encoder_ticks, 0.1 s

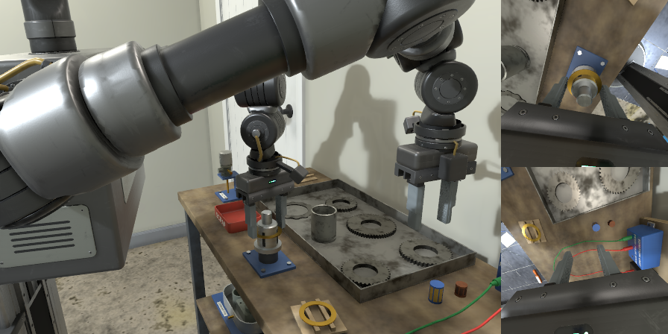R joints 113 9 -117 77 -72 27 59, 595 -122 172, 0 0 -100, 99 14 0, 46. L joints 105 9 -108 129 -69 2 142, 370 83 84, 0 0 -100, -91 -41 0, 61. Torso joints 728. Base. Camera 231 -646 465, 14 94 -32, 98 -17 -5
3334,2146,718,2929,1223,2359,2724,46,3246,2152,817,3512,1268,2075,3659,61,728,0,0,2048

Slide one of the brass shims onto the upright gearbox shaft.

3334,2147,718,2930,1223,2358,2725,46,3219,2142,790,3501,1277,2038,3652,55,728,0,0,2048
